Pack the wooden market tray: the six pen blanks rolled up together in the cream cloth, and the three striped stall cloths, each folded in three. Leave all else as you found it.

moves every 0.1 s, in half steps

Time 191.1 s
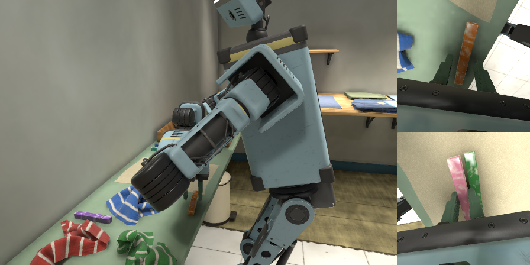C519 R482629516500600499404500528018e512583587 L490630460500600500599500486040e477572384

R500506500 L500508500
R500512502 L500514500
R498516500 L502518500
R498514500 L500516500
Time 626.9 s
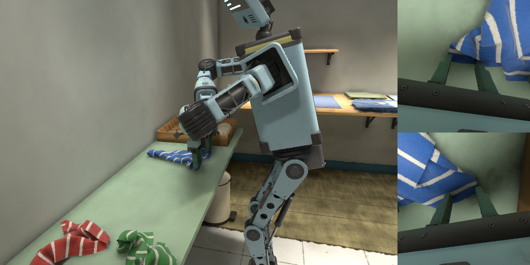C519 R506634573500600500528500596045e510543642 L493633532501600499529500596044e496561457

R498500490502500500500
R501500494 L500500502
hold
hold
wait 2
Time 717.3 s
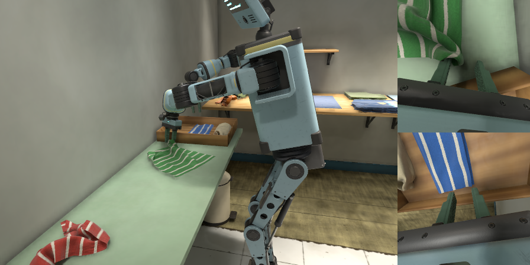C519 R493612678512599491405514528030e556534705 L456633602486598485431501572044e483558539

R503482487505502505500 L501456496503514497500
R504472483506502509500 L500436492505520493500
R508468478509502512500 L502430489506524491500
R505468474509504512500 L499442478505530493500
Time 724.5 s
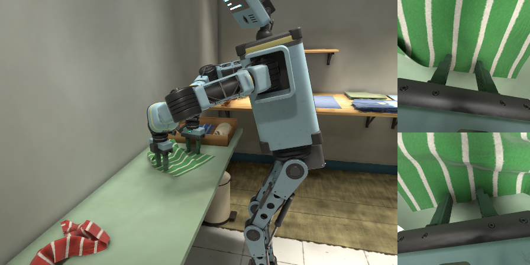C519 R488637575500600501415499552044e511551641 L454636533499600500566500425044e485551469

R500506500500500500500
L500504500
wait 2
R500506502500500500490 L500504500500500500490
R500506502500500500490 L500506500500500500490
R500506500500500500490 L500506498500500500490
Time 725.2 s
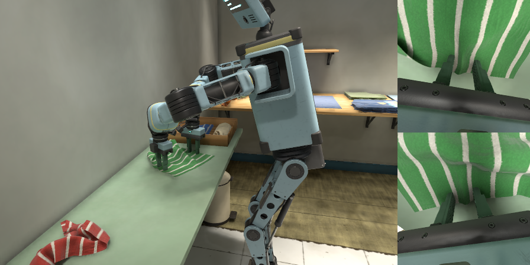C519 R488637575499600501415499552035e511551641 L454636533499600500566501425034e485551469

R500506500500500500490 L500506498500500500490
R500506502500500500490 L500506500502500498490
R500506502500500500490 L500506500502500498490
R500506502500500500490 L500506500500500500491
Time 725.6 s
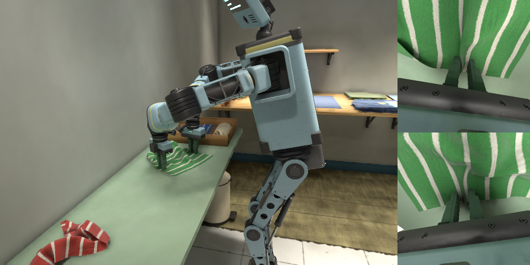C519 R488637575499600500414499552016e511551641 L454636533500600501566501425015e485551469

R500506502500500500492
L500506498500500500497
hold
hold
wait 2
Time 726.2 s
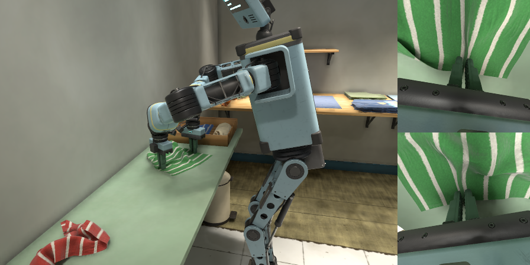C519 R488637575499600500414499552007e511551642 L454636533499600501566501425007e485551469

R498506502502502500505
L500508498500500500505
R500506500500500500497
L502508498500500498497
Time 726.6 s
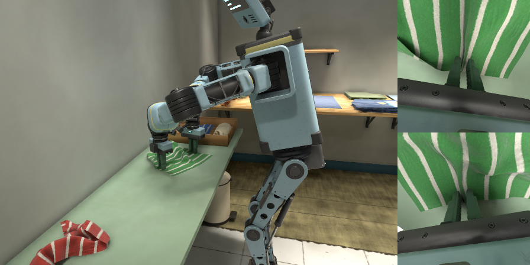C519 R488637575499600501415499552008e511551641 L454636533499600501566501425012e485551469

hold
hold
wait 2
R500504502 L500504498
R500502502
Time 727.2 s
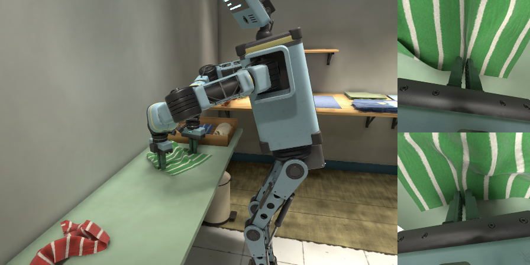C519 R488637575499600501415499552008e511551641 L454636533500600500566501425008e485551469

L500502500
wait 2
R500502502500500500495 L500502498500500500495
hold
R500502500
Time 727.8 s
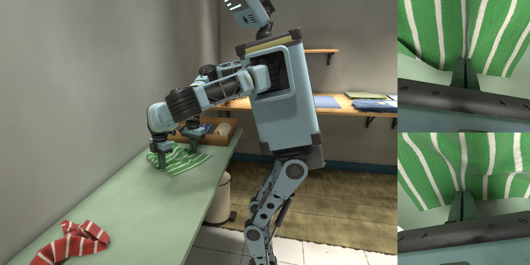C519 R488637575499600501415499552002e511551642 L454636533500600500566501425002e485551469

hold
hold
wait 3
R500486502500504500500 L500486500500494500500
R499466504500508498500 L498468498500486500500
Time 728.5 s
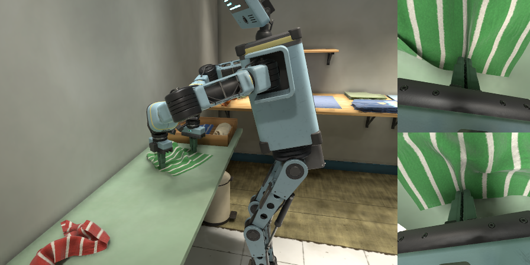C519 R488635576499600501416499554002e511550642 L454633533499600500569501427002e485550469

R499446506500512498500 L495448497500480500500
R499438506500514498500 L497438497498476498500
R496432509 L496432499498478498500
R492434512500500498500e499456516 L496434501500484498500
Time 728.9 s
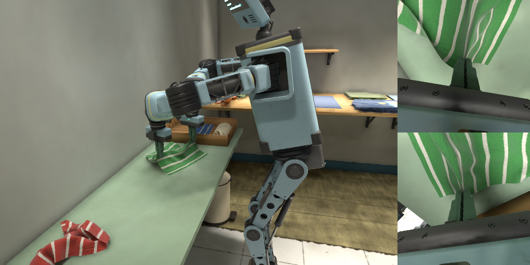C519 R487620577500600500420500559002e511543646 L453620532500600500580500439002e486545466

R490432512500496500500 L498432500500490500500
R488432513500492500500 L498432500500492500500
R488434513500492500500 L498434502500492500500e498468498
R489434515500492500500 L499432504500492500500
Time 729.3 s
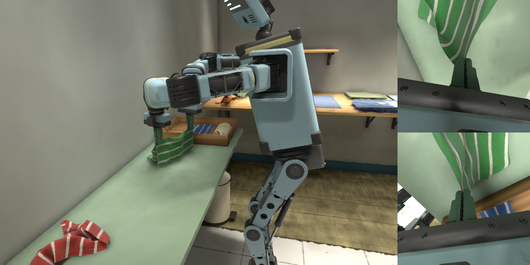C519 R484605580500600500417500555002e511534650 L453604533500600500584500445002e486539464

R489434515500492500500 L499432504500492498500
R488434513500494500500e506460509 L498432502500494498500
R489434515502494500500 L499434504500494500500
R489434517502492500500 L499434506498492500500
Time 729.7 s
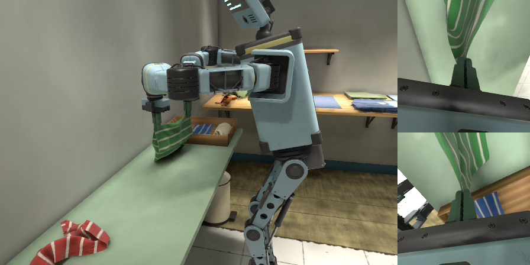C519 R482590583500600500414500551002e512525653 L452589534500600500586500449002e486533464

R491442526500490500500 L508438517498490500500
R492446539500488500500 L514444528500488500500
R495450546500488500500 L518448535500488500500
R496450550500488500500 L520448539500486500500e487470527
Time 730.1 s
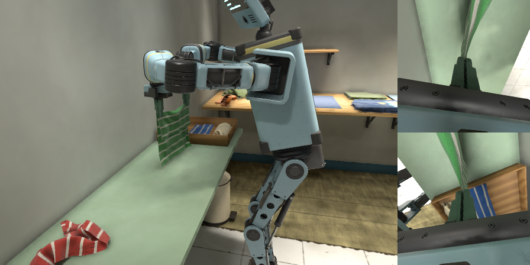C519 R481578592500600500410500543002e515520659 L456576540500600500591500457002e484528468

R496452550500486500500e520474535 L523450540500486498500e488468531
R496452550502486500500e521474532 L523450542500486498500
R496450550502488500500e523476532 L521448541500486500500
R496456550500488498500e521482532 L521454541500486500500
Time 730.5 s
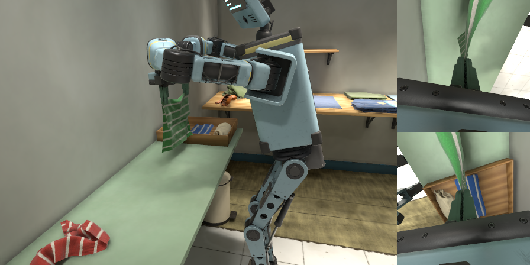C519 R480567603500600500406500534002e520515667 L461565549500600500595500468002e482521475

R499460553500488500500 L520460547500490500500
R504470556500492500500 L521474553500494500500
R509478561500496500500 L521482559
R514492567 L518494564
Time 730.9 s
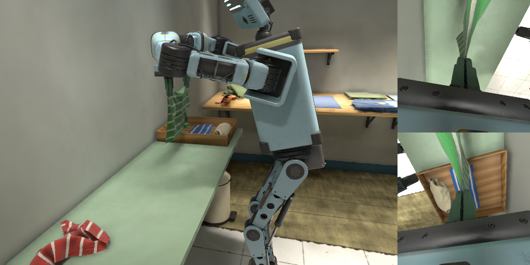C519 R481561616500600500404500528002e526513676 L465560561500600500596500472002e479517485

R518498568 L518500568e488486560
R518500568 L518500568
R518498568e542500544 L518498566
R518500566 L518500566
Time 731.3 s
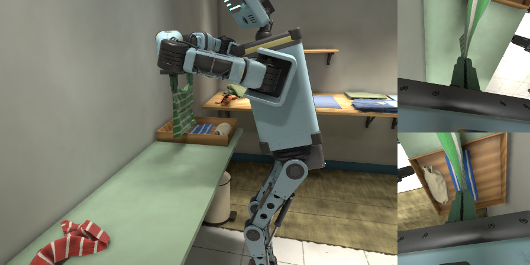C519 R486561631500600499404500528002e535514687 L469559576500600500596500472002e477514498

R518498566 L518500566
R518500568 L518500566
R517498568 L518498566
R518500568 L520498565
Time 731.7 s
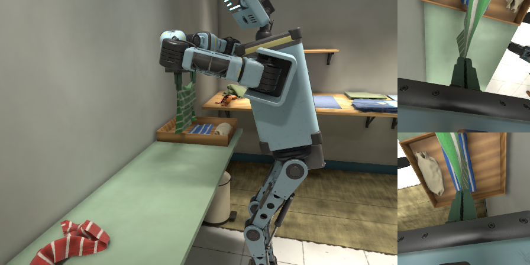C519 R490561646500600499404501529002e545516696 L474559591500600499596499472002e476514513

R518500568e548504533 L520500567e509492563
R518500568502500502500 L518502568e512492567
R518504568 L518506566503498503500e513496563
R518510566501500504500 L518510566503498505500
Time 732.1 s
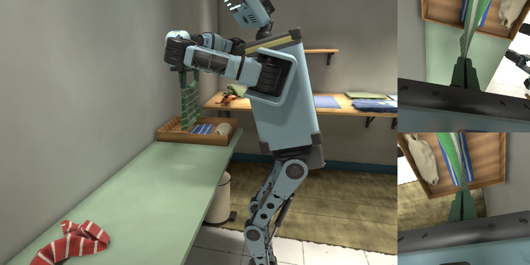C519 R494561661499600500404499528002e556518703 L478560605499600500596501472002e479513527

R518514566501500506500 L518512564501500506500
R518516564503500505500 L518516564501500506500
R516520558503500505500 L518522555503500505500
R512528545501500506500 L513528544503500505500
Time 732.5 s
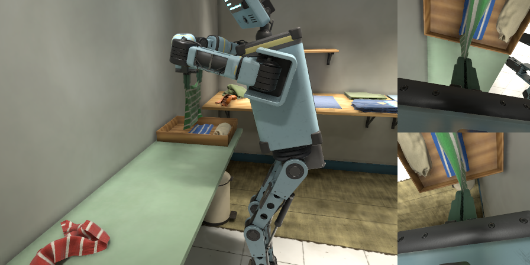C519 R498566674495600502404495528002e567522708 L482564618495600501596505472002e483514540

R507532525501500506500 L507532523503500505500
R502528510503500505500 L502528508501500506500
R500516500 L500516500
hold
